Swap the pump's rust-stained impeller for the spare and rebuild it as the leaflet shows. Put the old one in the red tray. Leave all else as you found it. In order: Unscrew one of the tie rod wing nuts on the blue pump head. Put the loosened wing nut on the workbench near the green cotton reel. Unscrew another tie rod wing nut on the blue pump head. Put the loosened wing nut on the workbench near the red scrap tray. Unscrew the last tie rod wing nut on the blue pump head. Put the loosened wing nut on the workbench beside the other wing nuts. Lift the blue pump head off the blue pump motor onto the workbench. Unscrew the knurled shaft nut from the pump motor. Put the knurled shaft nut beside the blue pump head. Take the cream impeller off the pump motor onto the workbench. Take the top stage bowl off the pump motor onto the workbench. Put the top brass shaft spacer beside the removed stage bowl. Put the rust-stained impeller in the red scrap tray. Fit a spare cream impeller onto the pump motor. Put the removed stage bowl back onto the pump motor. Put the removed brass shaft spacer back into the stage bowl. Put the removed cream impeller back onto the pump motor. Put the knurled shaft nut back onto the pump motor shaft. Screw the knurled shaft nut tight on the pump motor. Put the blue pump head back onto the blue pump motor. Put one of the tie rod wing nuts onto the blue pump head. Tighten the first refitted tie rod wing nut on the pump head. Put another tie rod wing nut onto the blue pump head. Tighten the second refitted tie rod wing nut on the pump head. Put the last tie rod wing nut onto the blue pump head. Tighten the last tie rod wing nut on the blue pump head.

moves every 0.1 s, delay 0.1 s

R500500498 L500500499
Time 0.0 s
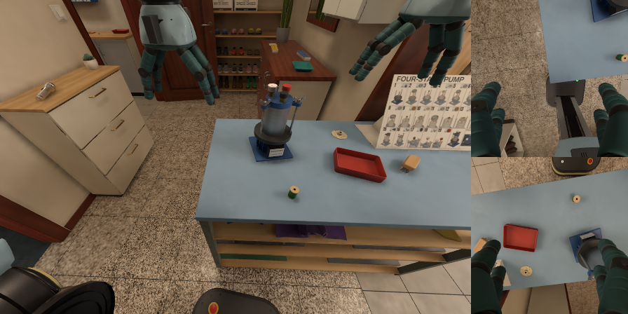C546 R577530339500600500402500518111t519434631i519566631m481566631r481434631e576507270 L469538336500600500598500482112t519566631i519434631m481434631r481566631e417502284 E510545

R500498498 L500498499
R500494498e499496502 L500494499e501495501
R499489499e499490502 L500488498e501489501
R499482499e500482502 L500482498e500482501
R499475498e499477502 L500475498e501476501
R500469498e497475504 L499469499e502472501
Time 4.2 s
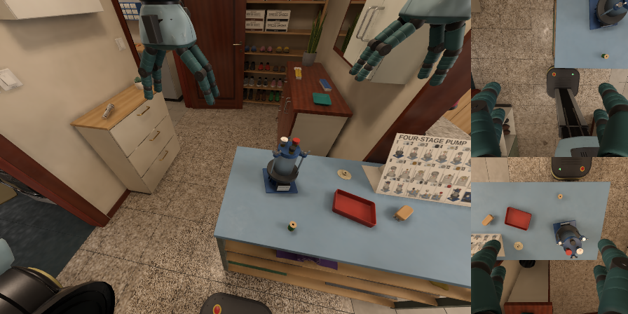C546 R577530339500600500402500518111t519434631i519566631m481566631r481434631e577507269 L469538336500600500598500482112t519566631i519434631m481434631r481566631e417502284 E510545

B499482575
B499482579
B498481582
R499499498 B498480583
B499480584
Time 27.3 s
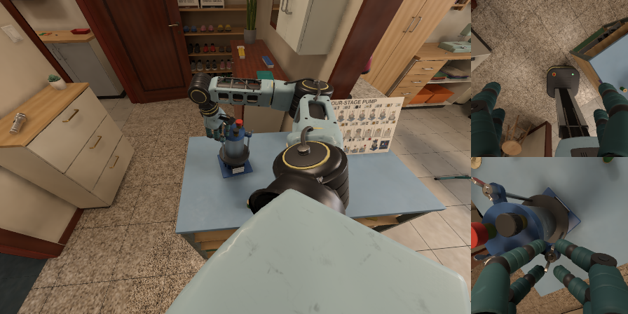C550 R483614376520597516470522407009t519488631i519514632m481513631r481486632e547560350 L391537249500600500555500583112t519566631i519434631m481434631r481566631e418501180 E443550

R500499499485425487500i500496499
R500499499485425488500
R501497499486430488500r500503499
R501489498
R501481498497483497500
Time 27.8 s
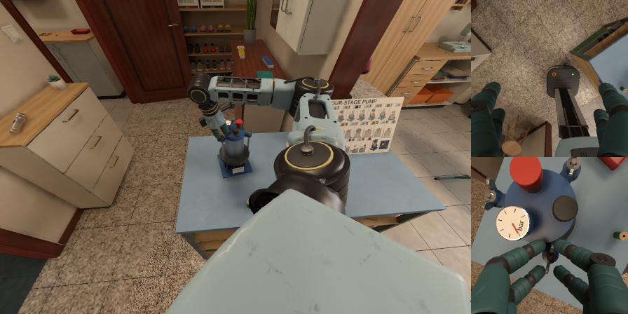C550 R483613376520597516556502417008t519488631i519513631m481513631r481487631e547559350 L391537249500600500555500583112t519566631i519434631m481434631r481566631e418501180 E443550

R500481498504520504500
R501487498510549508500i500501500
R501494498514568511500i500502500r500501500
R500497499516576513500r500499500
R500499499516578513500
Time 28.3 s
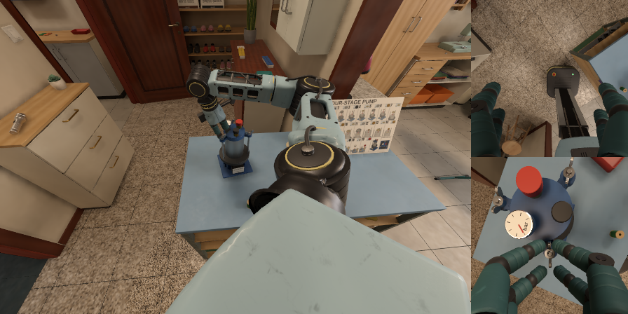C550 R483608376520597516528511405007t519488631i519511631m481513631r481489631e547559350 L391537249500600500555500583112t519566631i519434631m481434631r481566631e418501180 E443550

R500499499516579513500
R500499499516579513500r500499500
R501499498517580514500e499498501
R500499498517580514500
R501499498517580514500
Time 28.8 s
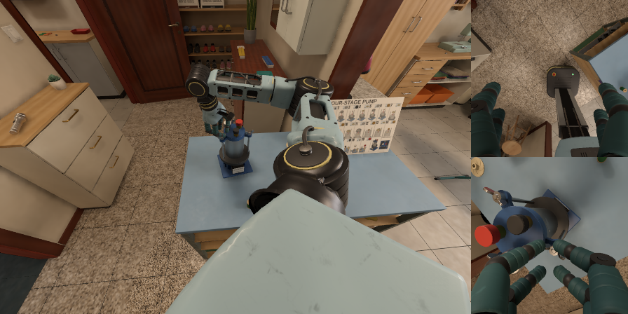C550 R483608376520597517429526435008t519488631i519512631m481513631r481488631e547559350 L391537249500600500555500583112t519566631i519434631m481434631r481566631e418501180 E443550

R501500499516579514500
R501499499516579514500
R500499499516579514500
R500501499516577513500
R500509498513562510500
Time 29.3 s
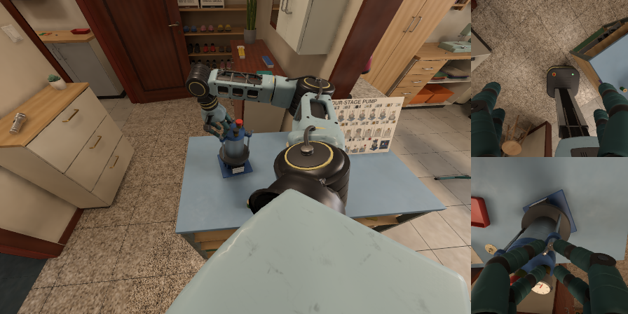C550 R483608376520597516405515526008t519488631i519512631m481513631r481488631e547559350 L391536249500600500555500583112t519566631i519434631m481434631r481566631e418501180 E443550

R501518498508539507500
R501517498500502500500
R501511499493467495500
R501505499488443490500i500499500
R501501498486431489500
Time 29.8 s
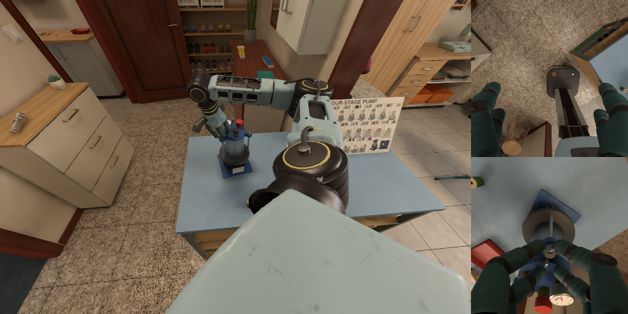C550 R483613376520597516423506563010t519488631i519514631m481513631r481488631e547560350 L391536249500600500555500583112t519566631i519434631m481434631r481566631e418501180 E443550

R501500498485427488500i500498500
R500500499485426488500e499496501
R500500499485426488500i500497499
R500499499485426487500i500496499
R501499499485426487500r500502500
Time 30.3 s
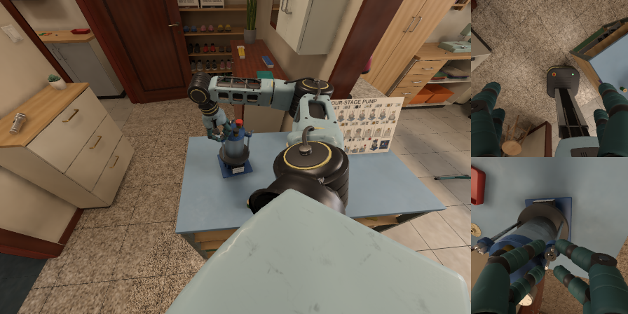C550 R483613376520597516411524462010t519488631i519514632m481513631r481486631e547559350 L391537249500600500555500583112t519566631i519434631m481434631r481566631e418501180 E443550

R501499499485426487500i500496499
R501499498485426487500i500496499
R501499498485425487500i500495499r500503500
R500499498485425488500
R500499499484425488500
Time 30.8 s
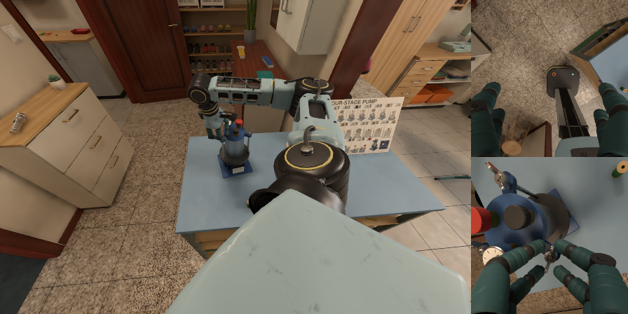C550 R483613376520597517490519402008t519488631i519513632m481513631r481486632e547560350 L391537249500600500555500583112t519566631i519434631m481434631r481566631e418501180 E443550

R500499499484426487500r500503499
R500499499486429488500i500497498
R500499499490448491500
R500499498494469495500r500502499
Ri500498499
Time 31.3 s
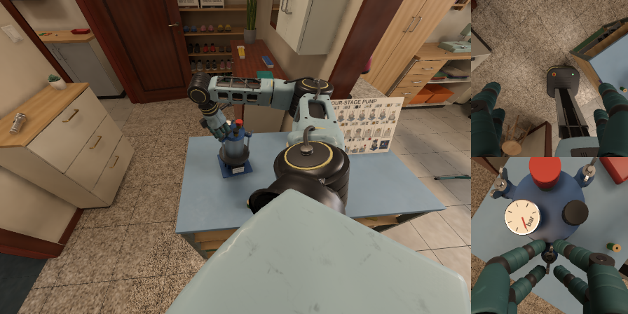C550 R483613376520597516571497430007t519488631i519512631m481513631r481488631e547560350 L391537249500600500555500583112t519566631i519434631m481434631r481566631e418501180 E443550

hold
hold
hold
R501489499502506501500
R501480499503515503500i500499500
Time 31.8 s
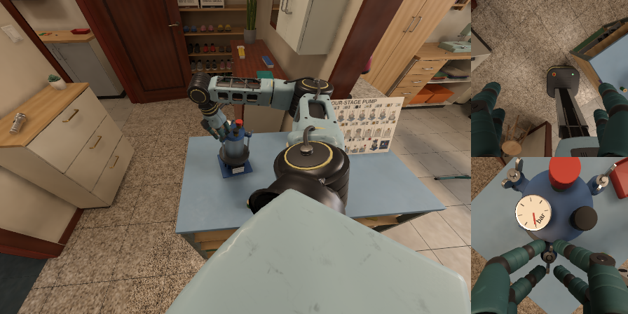C550 R483613376520597516576495435007t519488631i519512631m481513631r481488631e547560350 L391537249500600500555500583112t519566631i519434631m481434631r481566631e418501180 E443550

R501480499507534506500
R501487498511554509500i500501500r500500499
R500494498514568511500i500502500r500499500
R500498499516575512500
R500499499516578513500e499498501
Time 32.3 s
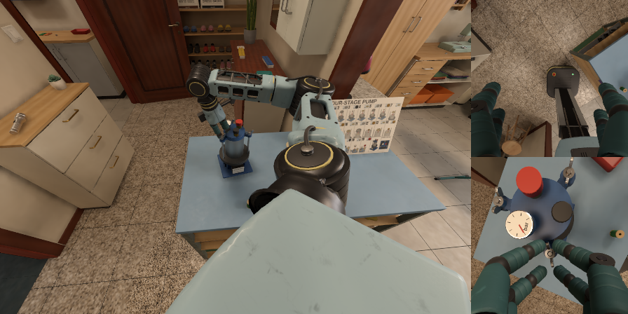C550 R483608376520597516538508408007t519488631i519511630m481513631r481489630e547559350 L391537249500600500555500583112t519566631i519434631m481434631r481566631e418501180 E443550

R500499499516579513500
R501499499516580514500
R501499498517580514500
R501499498517580513500
R500499498517580513500
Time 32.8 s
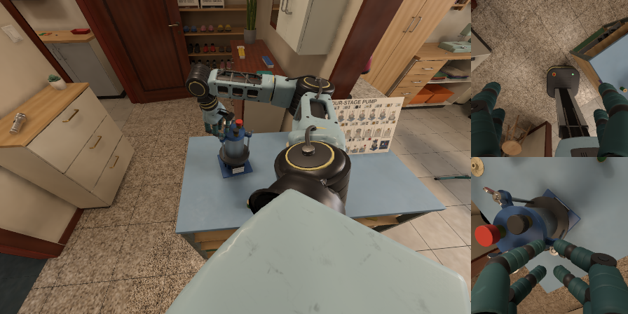C550 R483608376520597517429526435008t519488631i519513631m481513631r481488631e547559350 L391537249500600500555500583112t519566631i519434631m481434631r481566631e418501180 E443550

R500499499516579514500
R500500499516579514500
R501499499516579514500
R501501498516577513500
R501509498513562510500
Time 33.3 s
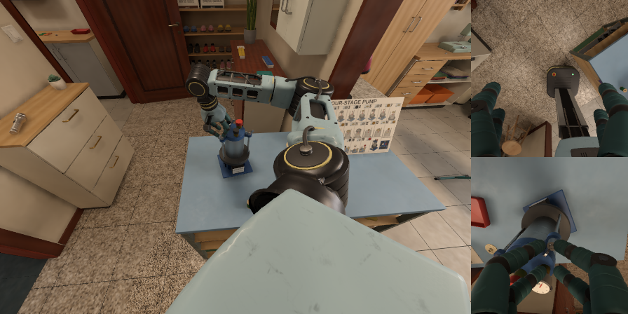C550 R483608376520597516405515526008t519488631i519513631m481513631r481488631e547559350 L391537249500600500555500583112t519566631i519434631m481434631r481566631e418501180 E443550

R500517498508539507500
R500517499501502501500
R500511499494467495500
R501504499489443491500
R501501498486432488500e499497501
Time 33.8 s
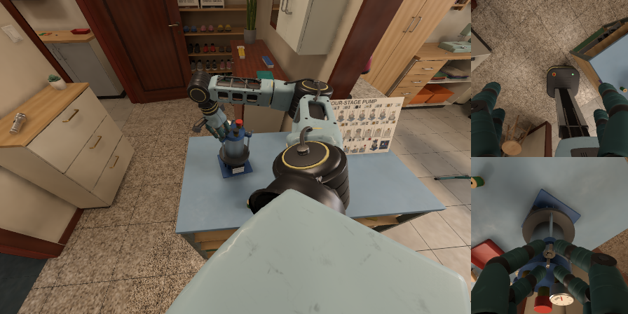C550 R483613376520597517418507557009t519488631i519513631m481513631r481488631e547561350 L391537249500600500555500583112t519566631i519434631m481434631r481566631e418501180 E443550

R501500498485428488500i500499500
R500500499485426487500
R500500499484426487500i500498500
R501499499485425487500i500497500
R501499498485426487500r500501500
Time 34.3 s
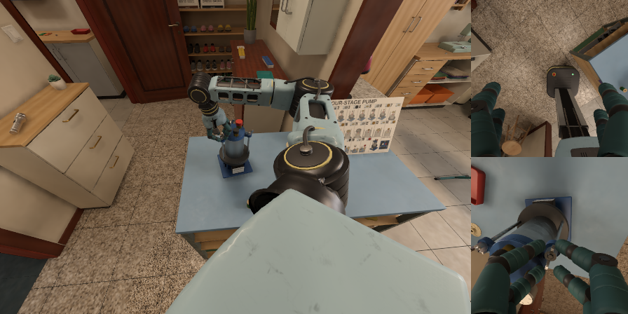C550 R483613376520597516411525462010t519488631i519515631m481513631r481486631e547560350 L391537249500600500555500583112t519566631i519434631m481434631r481566631e418501180 E443550

R501499498485426488500
R500499498485426487500i500496499r500502500
R500499499484425487500i500496499
R500499499485425487500i500496499
R500499499485425487500i500496499r500503499
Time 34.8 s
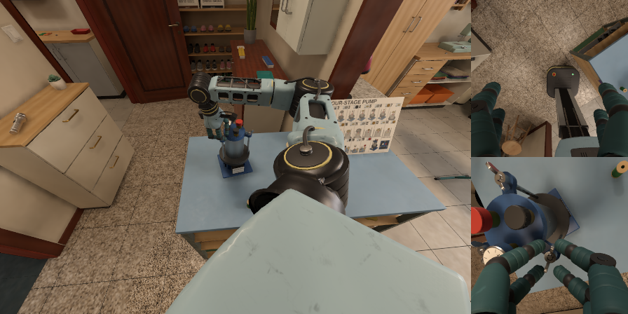C550 R483613376520597516479520404009t519488631i519514632m481513631r481486632e547560350 L391537249500600500555500583112t519566631i519434631m481434631r481566631e418501180 E443550

R500499499485426488500r500503499
R501497498486430488500i500496498r500503499
R501489498r500503499
R501481498497483497500
R500481499504521504500e498493502
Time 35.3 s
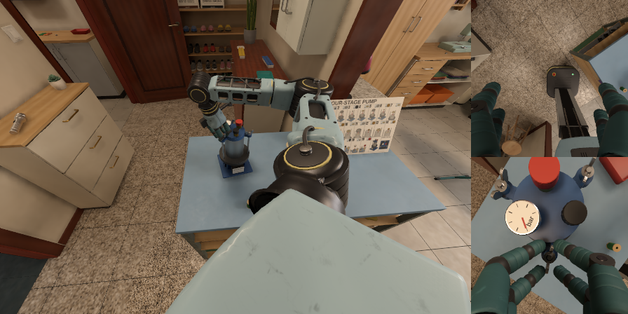C550 R483612376520597517570498428007t519488631i519511631m481513631r481487632e547559350 L391537249500600500555500583112t519566631i519434631m481434631r481566631e418501180 E443550

R501487498510549508500i500501500e497495501
R501494498514567511500i500502501r500501500
R501497499516575513500i500503501r500499500
R500499499516578513500i500502501
R500499499516580514500
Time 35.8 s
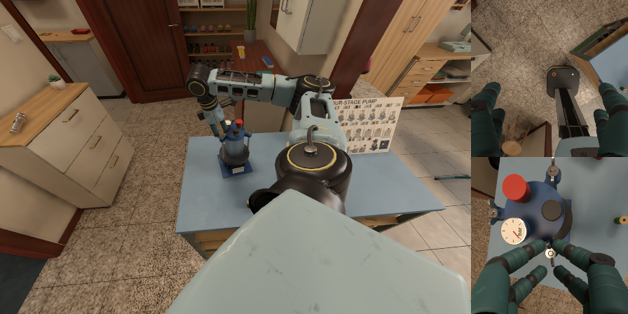C550 R483608376520597517508516401007t519488631i519512631m481513631r481489631e547558350 L391536249500600500555500583112t519566631i519434631m481434631r481566631e418501180 E443550

R500499499516580514500r500499500
R500499499517580513500
R501499498516580513500
R501499498516579513500
R500499498516579514500
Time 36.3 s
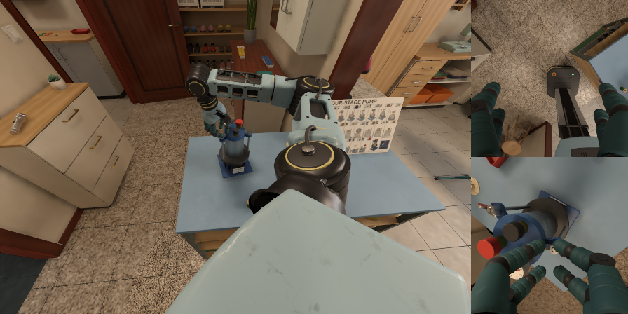C550 R483608376520597516422526443008t519488631i519513631m481513631r481488631e547559350 L391537249500600500555500583112t519566631i519434631m481434631r481566631e418501180 E443550

R500500499517579514500
R500499499517580514500
R501501499516577513500
R501509498513562510500
R501518498508539507500
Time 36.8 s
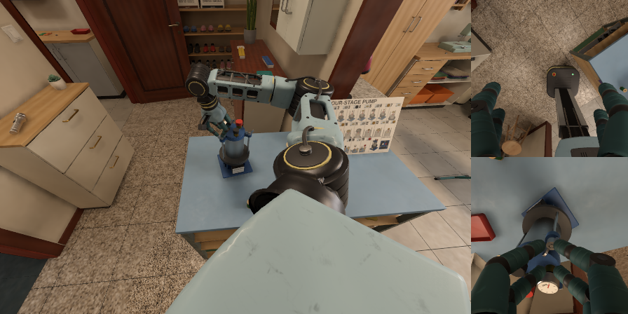C550 R483608376520597516417508555008t519488631i519513631m481513631r481488631e547560350 L391537249500600500555500583112t519566631i519434631m481434631r481566631e418501180 E443550

R500517498500502500500e498500501
R500511499493467495500
R501504499488443491500
R501501498486431489500i500498499
R501500498485427488500
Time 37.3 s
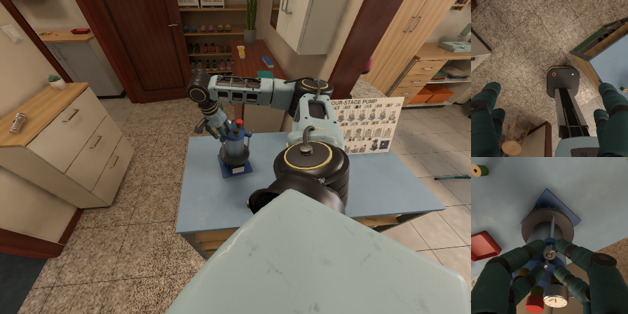C550 R483613376520597516414510550010t519488631i519514632m481513631r481487631e547560350 L391537249500600500555500583112t519566631i519434631m481434631r481566631e418501180 E443550

R501500499485425488500i500497499
R501500499485425487500i500496499
R500500499485426487500
R500499499485426487500r500502500
R500499499485426487500i500496498
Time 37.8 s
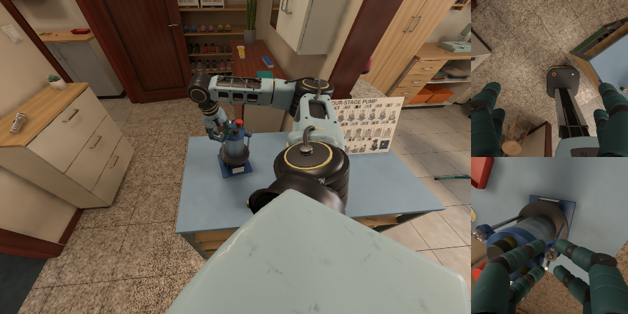C550 R483613376520597516416525453010t519488631i519514632m481513631r481486631e547560350 L391536249500600500555500583112t519566631i519434631m481434631r481566631e418501180 E443550

R501499498485425488500i500496498
R501499498485425488500i500496499r500503500
R501499498484426487500i500496499
R501499499485426487500
R500499499485426487500r500503499
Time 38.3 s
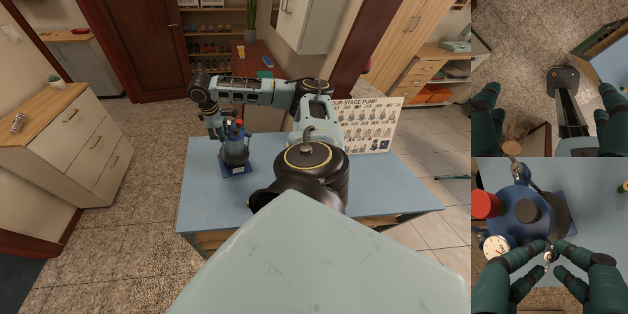C550 R483613376520597516510515402008t519488631i519512631m481513631r481486632e547560350 L391536249500600500555500583112t519566631i519434631m481434631r481566631e418501180 E443550

R500499499486429488500r500503499e499497501
R500499498489448491500
R500499498494469495500
hold
Rr500503498
